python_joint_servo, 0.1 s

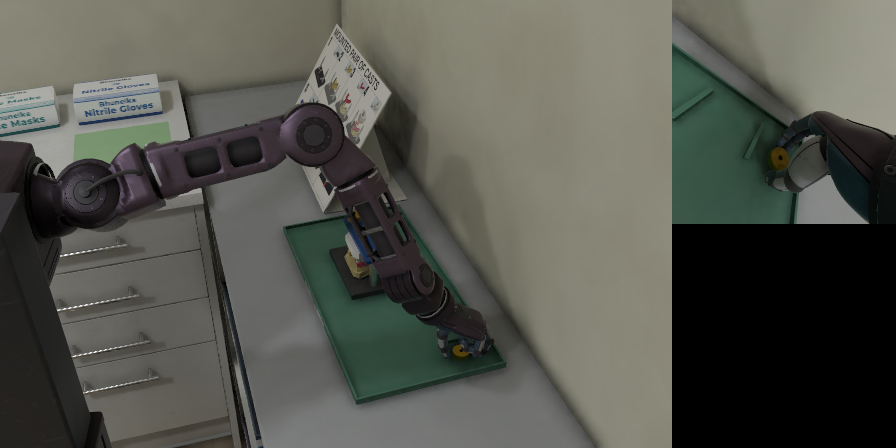R joints 141 72 104 83 -47 -25 -118, 47 -696 19, 0 0 -100, 4 -100 0, 34, tips 13 16 104, 20 62 105, 5 63 105, -8 33 56, -18 33 50. Torso joints 708. Base. Camera -825 -430 903, 82 -6 -57, -9 -100 -3
arm.servo_j([2.466, 1.260, 1.818, 1.455, -0.827, -0.442, -2.058])
arm.gripper.move(0.034)
arm.move_thumb(0.013, 0.016, 0.104)
arm.move_index(0.020, 0.062, 0.105)
arm.move_middle(0.005, 0.063, 0.105)
arm.move_ring(-0.008, 0.033, 0.056)
arm.move_little(-0.018, 0.033, 0.050)
torso.move(0.708)
base.move(0.000, 0.000, 0.000)

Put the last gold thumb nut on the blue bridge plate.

arm.gripper.move(0.026)
arm.move_thumb(0.013, 0.020, 0.104)
arm.move_index(0.020, 0.057, 0.105)
arm.move_middle(0.005, 0.058, 0.105)
arm.move_little(-0.018, 0.033, 0.049)
